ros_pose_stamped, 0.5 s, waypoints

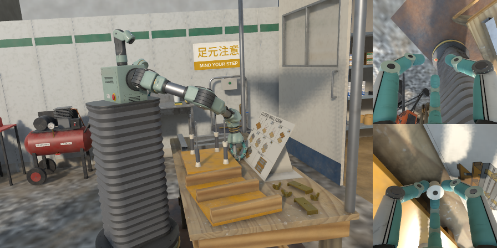R 479 -467 -11, 9 -4 -99, 5 -100 5, 24, tips 0 -19 147, 18 11 147, -17 10 147. L 349 423 314, 0 0 -100, 82 -57 0, 41, tips 0 28 146, 25 -14 147, -25 -14 147. Base. Camera -614 -1632 537, 53 82 -21, 83 -55 -7
right_pose: {position: {x: 0.4787, y: -0.4667, z: -0.0111}, orientation: {x: 0.998, y: 0.024, z: 0.045, w: 0.023}}
right_gripper: {position: 0.0242}
right_thumb: {thumb_x: 0.0000, thumb_y: -0.0192, thumb_z: 0.1472}
right_index: {index_x: 0.0182, index_y: 0.0107, index_z: 0.1470}
right_middle: {middle_x: -0.0173, middle_y: 0.0099, middle_z: 0.1473}
left_pose: {position: {x: 0.3491, y: 0.4226, z: 0.3142}, orientation: {x: -0.885, y: -0.465, z: 0.002, w: 0.000}}
left_gripper: {position: 0.0406}
left_thumb: {thumb_x: 0.0000, thumb_y: 0.0283, thumb_z: 0.1464}
left_index: {index_x: 0.0245, index_y: -0.0141, index_z: 0.1470}
left_middle: {middle_x: -0.0247, middle_y: -0.0138, middle_z: 0.1470}
base: {forward: 0.0000, left: 0.0000, turn_left: 0.000}

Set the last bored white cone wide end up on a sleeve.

right_pose: {position: {x: 0.4788, y: -0.4670, z: -0.0116}, orientation: {x: 0.998, y: 0.024, z: 0.045, w: 0.023}}
right_gripper: {position: 0.0073}
right_thumb: {thumb_x: 0.0000, thumb_y: -0.0092, thumb_z: 0.1422}
right_index: {index_x: 0.0072, index_y: 0.0047, index_z: 0.1410}
right_middle: {middle_x: -0.0043, middle_y: 0.0029, middle_z: 0.1403}
left_pose: {position: {x: 0.3495, y: 0.4225, z: 0.3142}, orientation: {x: -0.885, y: -0.465, z: 0.002, w: 0.001}}
left_gripper: {position: 0.0407}
left_thumb: {thumb_x: 0.0000, thumb_y: 0.0281, thumb_z: 0.1463}
left_index: {index_x: 0.0255, index_y: -0.0144, index_z: 0.1472}
left_middle: {middle_x: -0.0249, middle_y: -0.0135, middle_z: 0.1470}
base: {forward: 0.0000, left: 0.0001, turn_left: 0.000}
